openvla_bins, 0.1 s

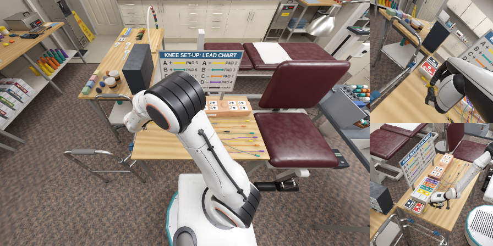R -270 9 908, 1 49 87, -14 -86 49, 0, tips 25 53 154, 26 79 156, 9 64 88, -14 62 79, -31 59 72. Base. Head 0 54. Camera 864, 0 -58 -81

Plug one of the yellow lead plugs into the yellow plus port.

134 118 131 132 136 118 0 129 126 129 128 129 129 128 128 128 128 128 128 128 128 128 128 128 128 128 128
